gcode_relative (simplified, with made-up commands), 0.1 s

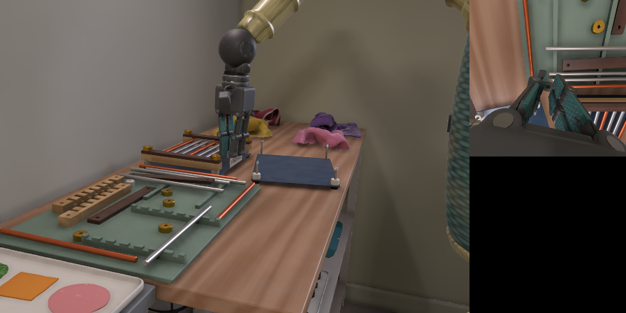R 668 -102 111, 0 1 -100, 99 -13 0, 16. Base. Camera 147 862 366, 46 -86 -24, -88 -48 5

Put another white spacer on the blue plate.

G91 G1 X7.1 Y-25.4 Z0.5 A-0.2 B-0.4 C-3.4 S10.0
